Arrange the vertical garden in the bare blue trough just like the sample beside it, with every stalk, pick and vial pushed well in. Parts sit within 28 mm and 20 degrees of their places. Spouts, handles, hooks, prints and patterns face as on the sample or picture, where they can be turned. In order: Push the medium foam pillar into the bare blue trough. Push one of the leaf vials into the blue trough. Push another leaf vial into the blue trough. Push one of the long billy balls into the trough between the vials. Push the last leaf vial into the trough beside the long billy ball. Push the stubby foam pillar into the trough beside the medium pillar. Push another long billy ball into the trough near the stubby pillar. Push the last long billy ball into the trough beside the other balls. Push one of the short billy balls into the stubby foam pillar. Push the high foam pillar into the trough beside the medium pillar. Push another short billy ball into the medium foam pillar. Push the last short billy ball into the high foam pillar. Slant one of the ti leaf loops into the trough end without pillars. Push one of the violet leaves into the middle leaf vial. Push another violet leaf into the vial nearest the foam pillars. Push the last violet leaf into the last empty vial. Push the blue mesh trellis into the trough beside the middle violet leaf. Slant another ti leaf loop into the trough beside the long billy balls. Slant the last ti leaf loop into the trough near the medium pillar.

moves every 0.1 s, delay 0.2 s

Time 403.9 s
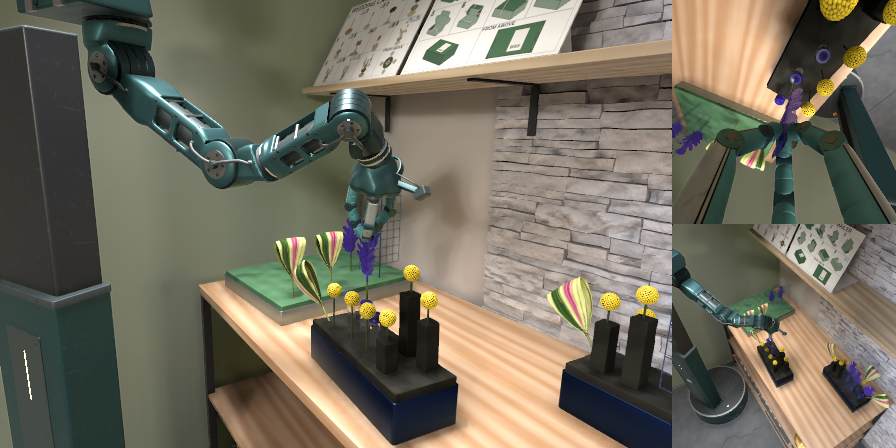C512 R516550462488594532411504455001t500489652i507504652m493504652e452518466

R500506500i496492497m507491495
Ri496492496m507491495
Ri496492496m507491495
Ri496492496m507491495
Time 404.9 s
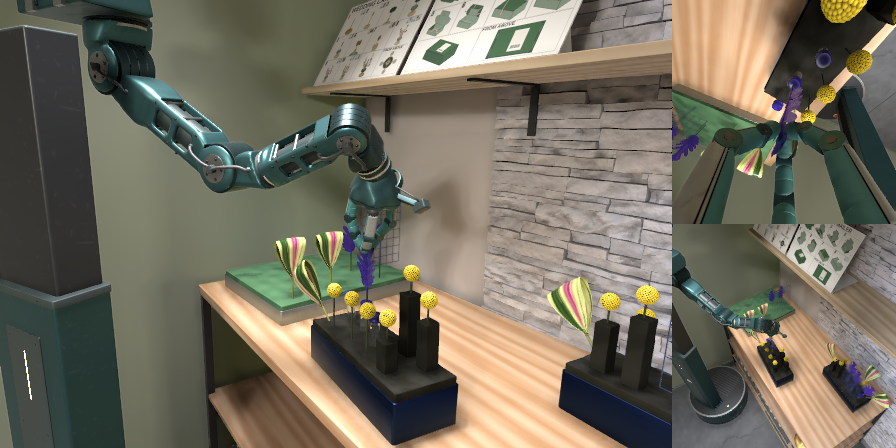C512 R516554462488594532411504455005t500486653i508505653m492505652e451519466

R500481500t500492499i509505500m492505500
R500474500t500489500i512507500m488507500
R501474501499499499500t500493500i509505500
R502480504497497497500
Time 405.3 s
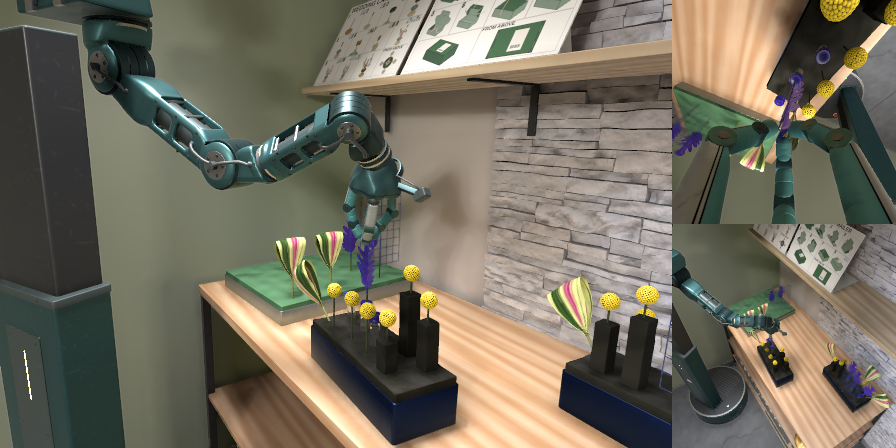C512 R516546462489594532411505455021t500479652i516509652m485509652e453516466

R504489506494495494500
R506496507491493492500
R507500508489491490500
R508501508487489490500
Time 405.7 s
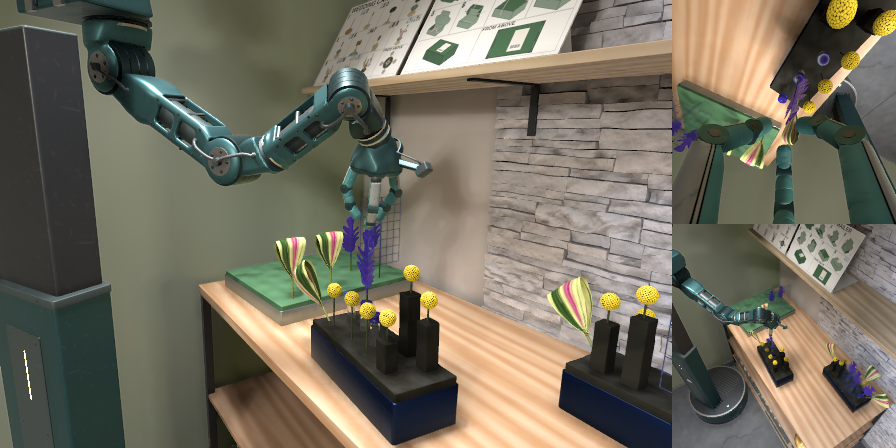C512 R518541464494597523415507448031t500476652i521512652m479512652e454516468

R508502507487489490500
R509501507487489490500
R509501507487489491500
R509499506487489491500
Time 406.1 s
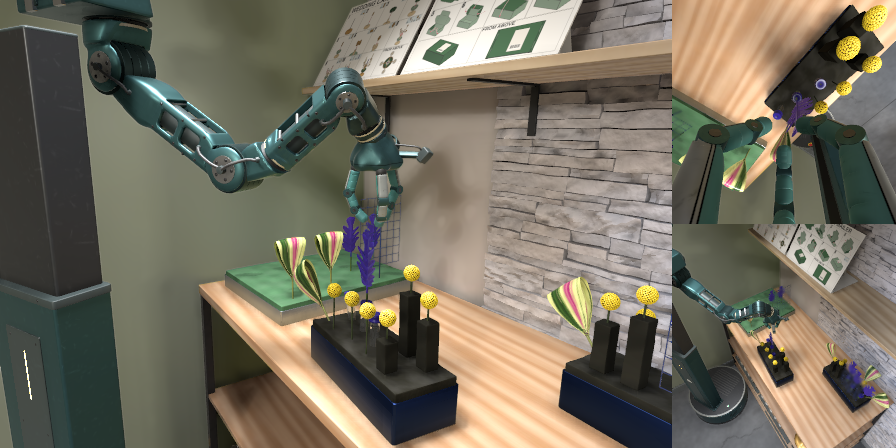C512 R522542466507600505425508434032t500476652i521512652m479512652e453521474

R508499506487489491500
R509498507487488491500
R509497507487488492500
R509497507487488492500
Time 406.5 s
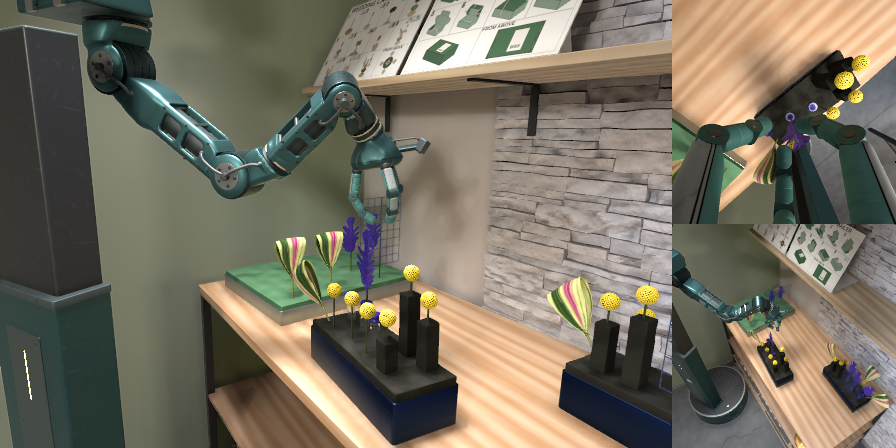C512 R526541468520597488438503422032t500476652i521512652m479512652e452524479

R509496507486488492500
R509495508486488492500
R509494509487488493500
R509493509487488493500
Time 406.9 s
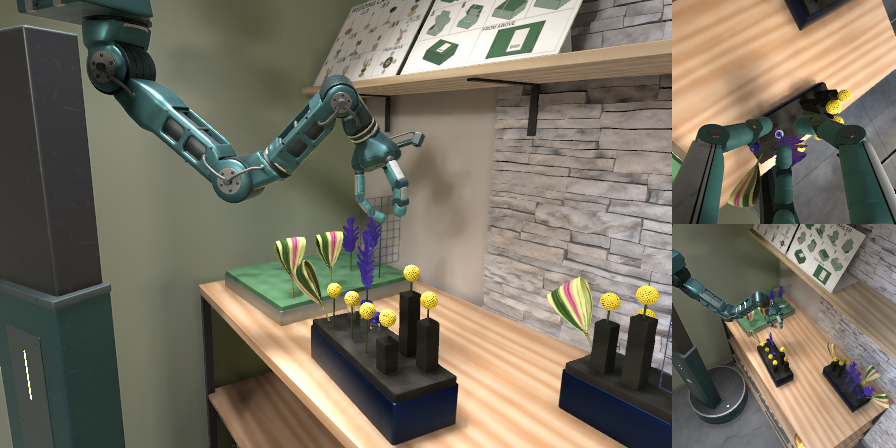C512 R530539471535590474453493412032t500476652i521512652m479512652e452527484

R509492510486488493500
R509492510486488493500
R509492511486488494500
R509491511486488494500
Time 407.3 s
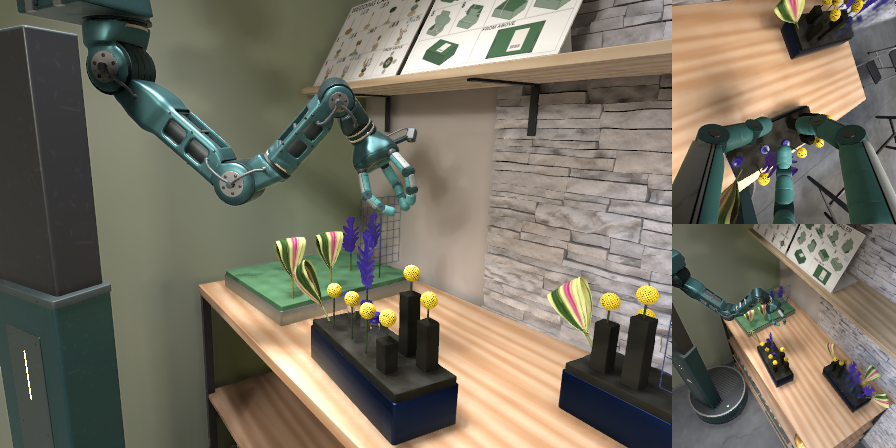C512 R535536475549579464467479408032t500476652i521512652m479512652e451528489

R509491513486488494500
R508491514486488494500
R508490515486488494500
R508490515486488495500
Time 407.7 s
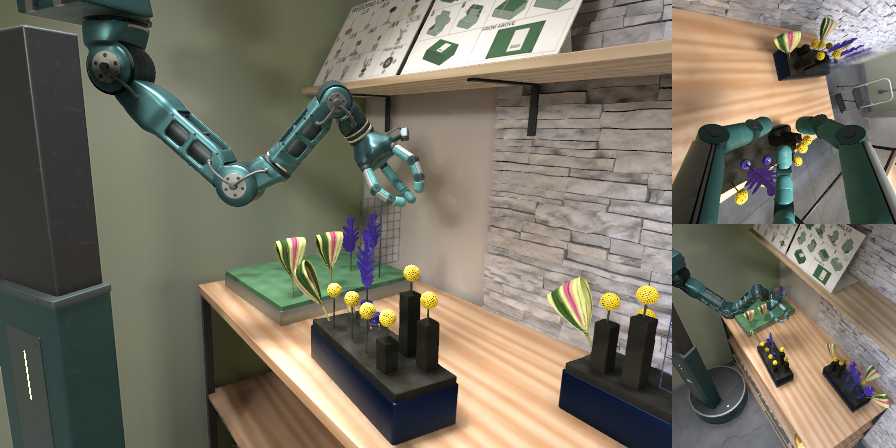C512 R539531480562567459481462410032t500476652i521512652m479512652e451530493

R507490515486487495500
R507490517486487495500
R507490518486487495500
R506490519486488496500
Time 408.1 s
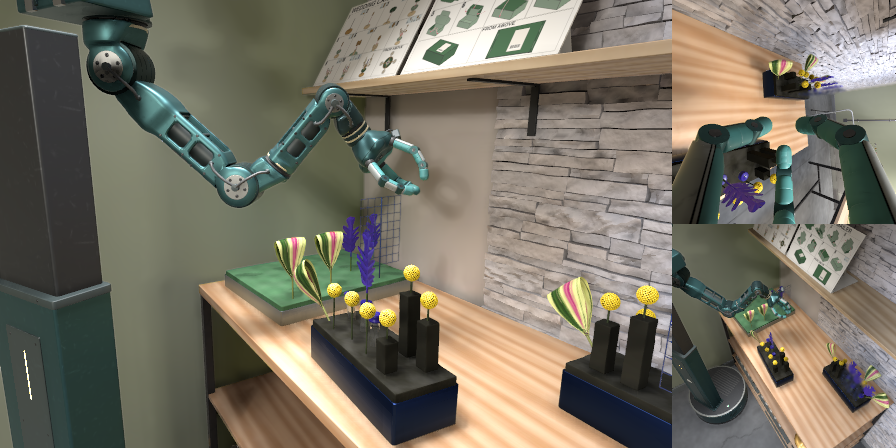C512 R542527487575553459494445417032t500476652i521512652m479512652e450531498

R506491519486488496500
R505491521486487496500
R505491521485487496500
R504491522485487496500
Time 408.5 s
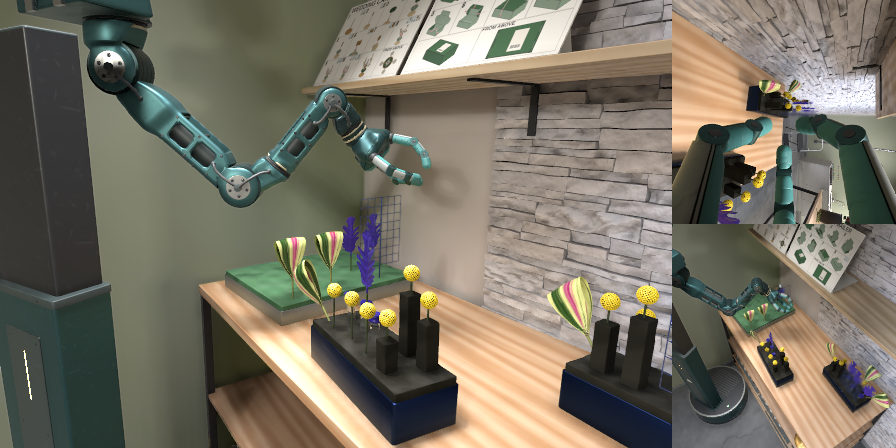C512 R545522495584540464504429430032t500476652i521512652m479512652e449532502

R504492522486487496500
R503493523486487497500
R502493524486488497500
R502493524485488497500
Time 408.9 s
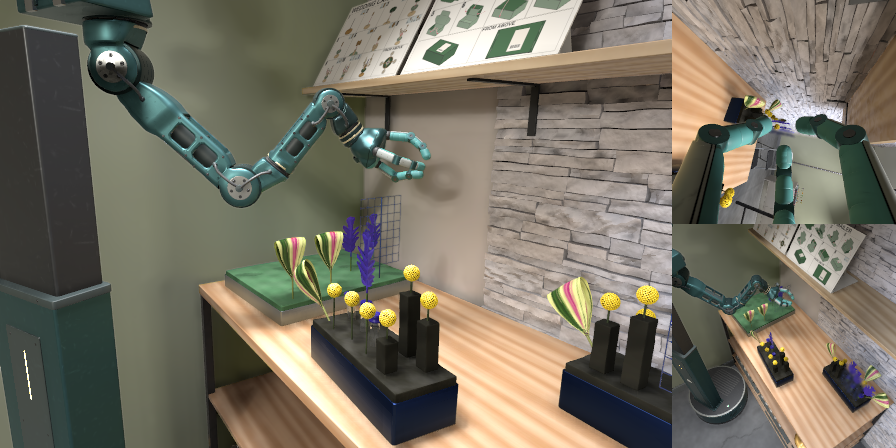C512 R547519505592529474512415448032t500476652i521512652m479512652e448532506

R502494525485487498500
R501495526485487498500
R500496526486487498500
R499497525486488498500
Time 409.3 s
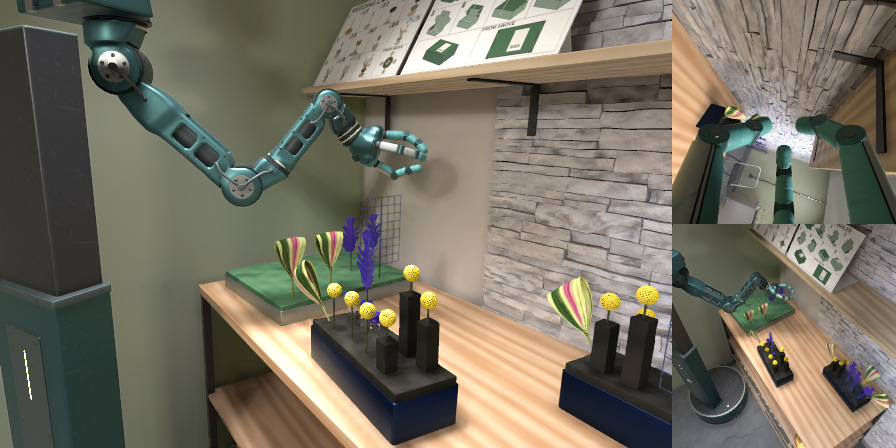C512 R548516516597521486516406471032t500476652i521512652m479512652e448532511

R499498526485488498500
R498499527485487499500
R497499527485487499500
R497500526485487499500
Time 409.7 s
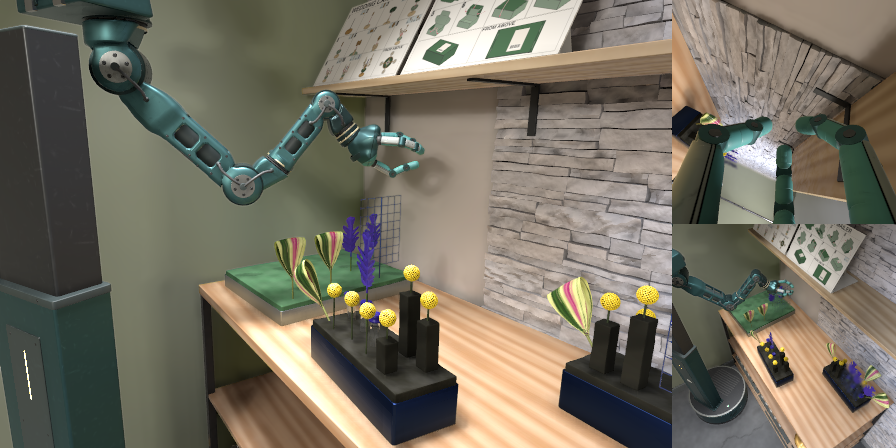C512 R548515527599517500517402495032t500476652i521512652m479512652e447532515

R497501526485488499500
R496501526486488500500
R495502526486487500500
R495504526485487500500
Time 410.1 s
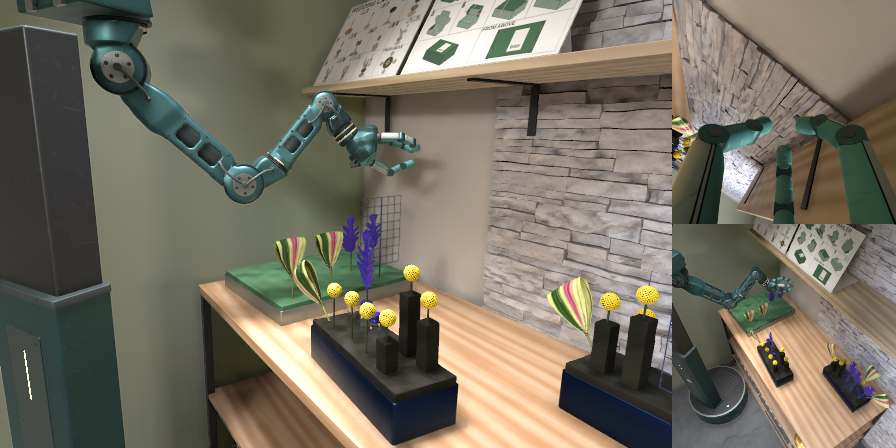C512 R546515539597518515515403519032t500476652i521512652m479512652e446532519

R494505526485487500500
R493505526485488501500
R493506525485488501500
R493507524485488501500
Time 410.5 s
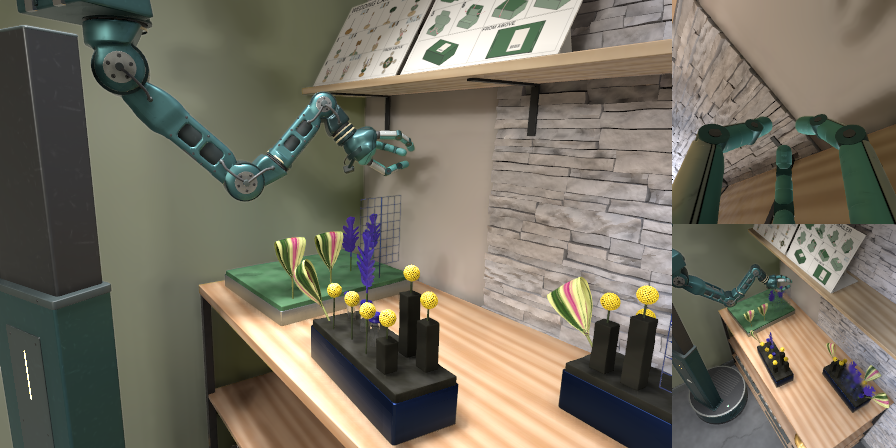C512 R544517550593523528510410542032t500476652i521512652m479512652e445531523

R492507523485487501500
R491507523485487501500
R491508523485488501500
R491509522485488502500
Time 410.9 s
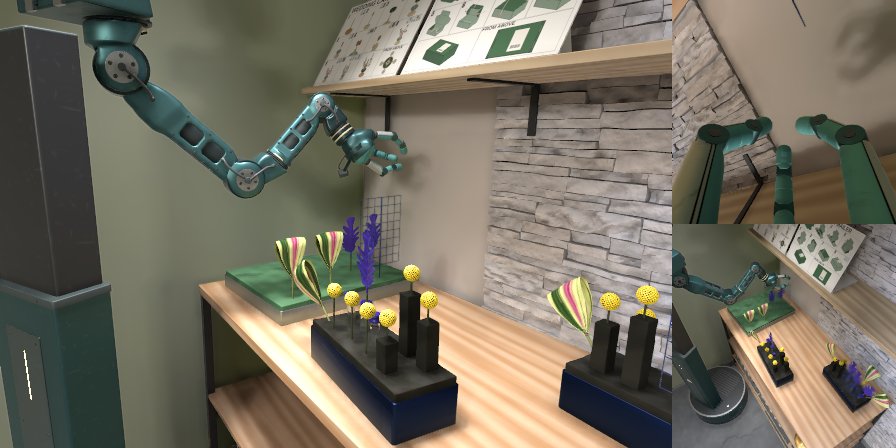C512 R540521560586532539501422562032t500476652i521512652m479512652e445530527

R490509522485488502500
R490510521485488502500
R489510520485488502500
R489510519485488503500
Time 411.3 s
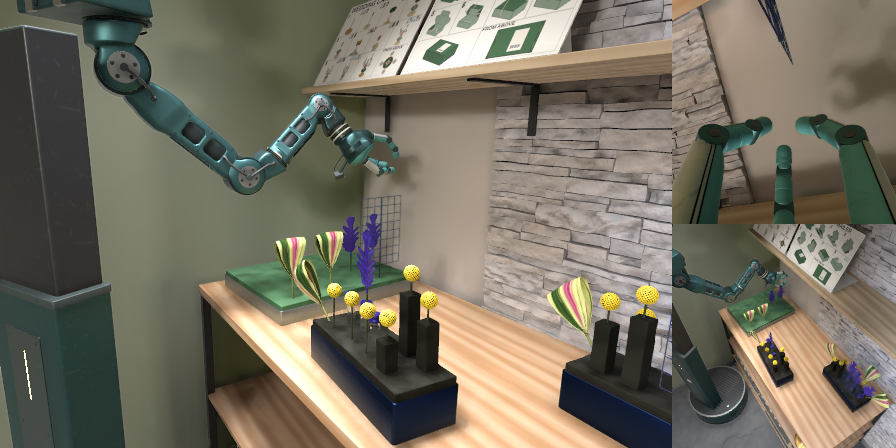C512 R536525570578544545491437577032t500476652i521512652m479512652e444529532

R489510518485488503500
R488511517484488503500
R490509513488491503500
R495504507494496502500
